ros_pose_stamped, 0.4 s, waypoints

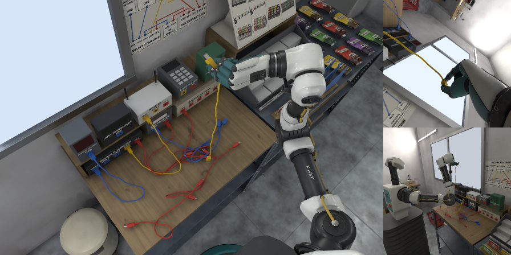R 495 -316 1421, 98 -7 -17, 5 99 -14, 2, tips 16 35 124, 16 59 126, 7 45 62, -10 43 56, -22 42 51. Base. Camera 270 150 1967, 26 -44 -86, -82 -57 5
pose: {position: {x: 0.4945, y: -0.3158, z: 1.4213}, orientation: {x: -0.026, y: 0.764, z: -0.070, w: 0.641}}
gripper: {position: 0.0024}
thumb: {thumb_x: 0.0158, thumb_y: 0.0349, thumb_z: 0.1245}
index: {index_x: 0.0159, index_y: 0.0594, index_z: 0.1261}
middle: {middle_x: 0.0068, middle_y: 0.0452, middle_z: 0.0623}
ring: {ring_x: -0.0104, ring_y: 0.0430, ring_z: 0.0557}
little: {little_x: -0.0219, little_y: 0.0419, little_z: 0.0509}
base: {forward: 0.0000, left: 0.0000, turn_left: 0.000}

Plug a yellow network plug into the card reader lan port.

pose: {position: {x: 0.4816, y: -0.2555, z: 1.4150}, orientation: {x: -0.106, y: 0.750, z: -0.035, w: 0.652}}
gripper: {position: 0.0000}
thumb: {thumb_x: 0.0169, thumb_y: 0.0480, thumb_z: 0.1204}
index: {index_x: 0.0175, index_y: 0.0460, index_z: 0.1219}
middle: {middle_x: 0.0067, middle_y: 0.0453, middle_z: 0.0623}
ring: {ring_x: -0.0107, ring_y: 0.0434, ring_z: 0.0554}
little: {little_x: -0.0213, little_y: 0.0411, little_z: 0.0512}
base: {forward: -0.0001, left: -0.0001, turn_left: 0.000}
